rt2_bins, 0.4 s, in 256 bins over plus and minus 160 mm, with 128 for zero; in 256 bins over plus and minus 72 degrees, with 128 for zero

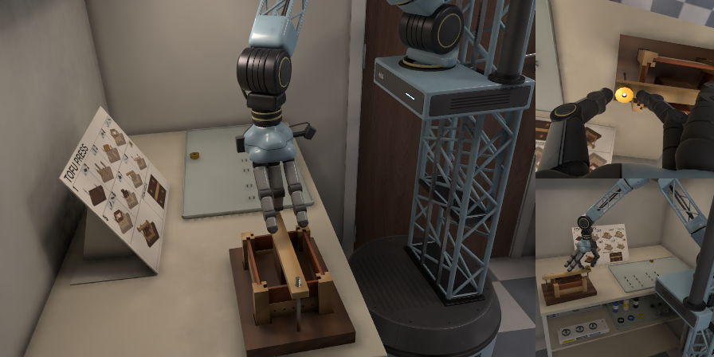R 614 428 165, 0 0 -100, -9 100 0, 39, tips 0 -32 175, 30 123 158, 0 30 178, -30 122 159. Camera 752 1290 687, -13 -87 -48, -98 18 -4

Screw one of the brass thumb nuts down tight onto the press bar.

0 127 128 128 128 128 198 188 128 128 128 128 128 128 128 128 128 128 128 128
